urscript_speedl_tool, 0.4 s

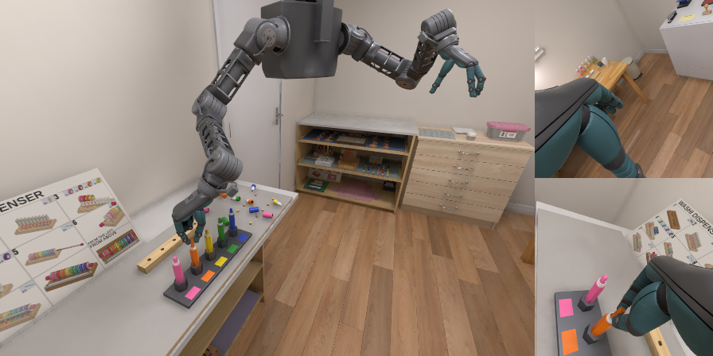R -213 432 520, -4 100 -5, -92 -5 -39, 0, tips 16 36 125, 17 56 126, 6 44 67, -10 41 59. L 603 93 832, 0 100 0, -56 0 83, 96, tips 15 12 123, 21 -106 124, 4 -106 125, -13 -107 122. Base. Camera 570, -1 43 90, 100 1 0

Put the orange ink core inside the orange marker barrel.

speedl(in_tool([-0.001, -0.001, 0.020, 0.00, 0.00, 0.00]), a=5) # right
rq_move(254) # right
set_thumb([0.000, 0.000, 0.000]) # right
set_index([0.000, 0.000, 0.000]) # right
set_middle([0.000, 0.000, 0.000]) # right
set_ring([0.000, 0.000, 0.000]) # right
speedl(in_tool([0.000, 0.000, 0.000, 0.00, 0.00, 0.00]), a=5) # left
rq_move(0) # left
set_thumb([0.000, 0.000, 0.000]) # left
set_index([0.000, 0.000, 0.000]) # left
set_middle([0.000, 0.000, 0.000]) # left
set_ring([0.000, 0.000, 0.000]) # left
set_base([0.000, 0.000, 0.000])
